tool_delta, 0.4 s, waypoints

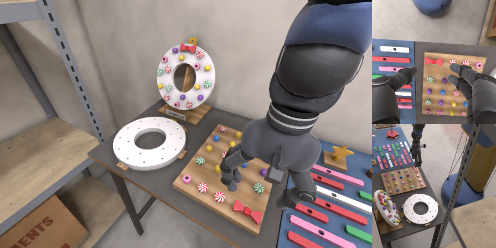R 146 335 202, 0 100 1, -86 0 51, 75, tips 0 -52 177, 15 46 178, -15 46 178. Base. Camera 1263, 0 62 78, 100 1 0

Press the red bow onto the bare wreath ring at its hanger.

R498498544500500503496t500504500i500501500m500501500
